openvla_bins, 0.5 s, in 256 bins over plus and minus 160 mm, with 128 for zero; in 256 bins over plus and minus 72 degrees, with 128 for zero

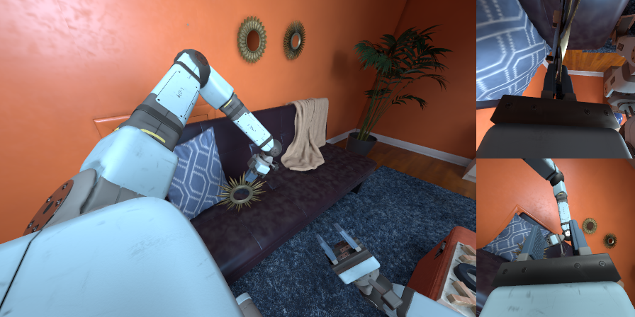R 239 202 408, -64 -76 3, 74 -63 -21, 45. L 49 89 723, -53 76 37, 21 54 -81, 6. Camera 1107, 0 -86 -52

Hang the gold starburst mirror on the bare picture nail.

128 128 128 128 128 128 121 121 86 122 145 137 100 0
